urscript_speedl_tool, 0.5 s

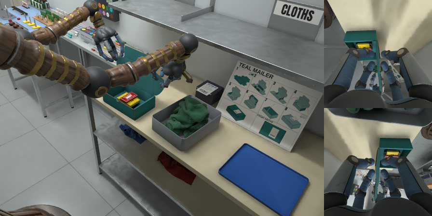R 28 667 1097, -34 85 40, -94 -31 -14, 33, tips 0 -27 179, 27 0 179, 0 26 179, -27 0 179. L -233 668 1317, 45 85 -27, -1 31 95, 32, tips 0 26 179, 28 0 179, 0 -26 179, -26 0 179. Base. Camera 1733, 2 61 79, 100 -4 0

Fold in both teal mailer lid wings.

speedl(in_tool([-0.004, -0.003, 0.045, 0.00, 0.01, -0.02]), a=5) # right
rq_move(235) # right
set_thumb([0.000, 0.013, 0.002]) # right
set_index([-0.014, 0.000, 0.000]) # right
set_middle([0.000, -0.018, 0.001]) # right
set_ring([0.014, 0.000, 0.000]) # right
speedl(in_tool([-0.003, 0.001, 0.045, 0.00, 0.00, 0.00]), a=5) # left
rq_move(238) # left
set_thumb([0.000, -0.016, 0.000]) # left
set_index([-0.017, 0.000, 0.001]) # left
set_middle([0.000, 0.017, -0.001]) # left
set_ring([0.017, 0.000, -0.001]) # left
set_base([0.000, 0.000, 0.000])
